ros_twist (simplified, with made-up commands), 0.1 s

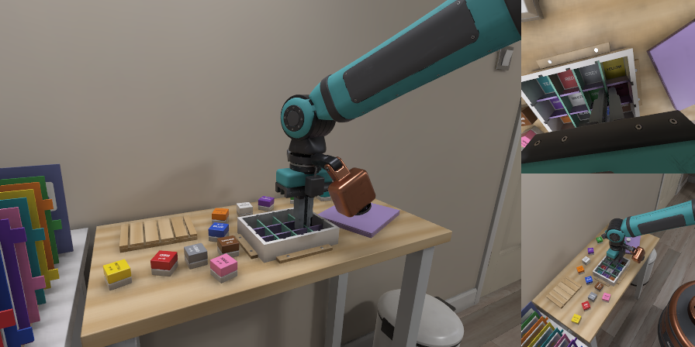R 659 106 25, 0 0 -100, -15 -99 0, 6. Camera 234 505 294, 80 -54 -27, -56 -83 1

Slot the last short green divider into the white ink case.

twist: {linear: {x: 0.000, y: 0.000, z: 0.000}, angular: {x: 0.00, y: 0.00, z: 0.00}}
gripper: {position: 0.017}
